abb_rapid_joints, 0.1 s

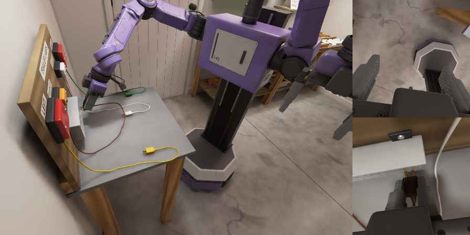R joints 113 30 47 78 72 60 -127, 689 -255 846, 47 -16 -87, -33 -94 0, 21. L joints 165 -14 -32 96 48 -94 -5, 455 368 1085, 0 0 -100, 0 -100 0, 94. Torso joints 648. Base. Camera 853 338 1289, -58 -48 -66, -70 71 10
T_ROB_R: MoveAbsJ [113.3,30.2,46.7,78.0,71.7,60.0,-126.7], vmax, fine, tool0;
T_ROB_R: g_MoveTo 20.8;
T_ROB_L: MoveAbsJ [164.5,-13.6,-32.2,95.6,48.1,-94.1,-5.0], vmax, fine, tool0;
T_ROB_L: g_MoveTo 94.0;
Set_torso [647.9];
Set_base [0.0,0.0,0.0];

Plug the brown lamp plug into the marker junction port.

T_ROB_R: MoveAbsJ [111.1,28.8,47.6,72.7,73.9,59.7,-130.3], vmax, fine, tool0;
T_ROB_R: g_MoveTo 0.0;
T_ROB_L: MoveAbsJ [164.2,-13.5,-32.1,95.2,48.2,-94.2,-4.8], vmax, fine, tool0;
Set_base [0.1,0.0,0.0];
